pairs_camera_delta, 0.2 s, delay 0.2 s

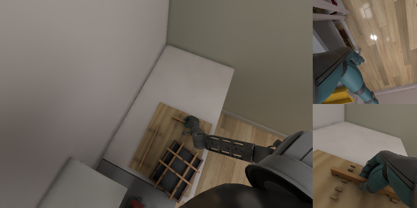R 195 123 951, -31 17 94, 41 -86 29, 10, tips 15 34 124, 24 60 125, 6 60 125, -10 40 66. L 178 797 559, -24 97 -4, 7 -2 -100, 96, tips 15 12 123, 21 -106 124, 4 -106 125, -13 -107 122. Base. Head -35 69. Camera 970, 0 -37 -93

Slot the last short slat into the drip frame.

R: position x=+0 y=+1 z=+3 grip=-10 thumb thumb_x=+0 thumb_y=+5 thumb_z=-1 index index_x=-1 index_y=-3 index_z=-1 middle middle_x=+0 middle_y=-3 middle_z=+0 ring ring_x=+0 ring_y=+0 ring_z=+0 | L: position x=+0 y=+0 z=+0 index index_x=+0 index_y=+0 index_z=+0 middle middle_x=+0 middle_y=+0 middle_z=+0 | base forward=+0 left=+0 turn_left=+0.0 | head pan=+0.1 tilt=+0.0
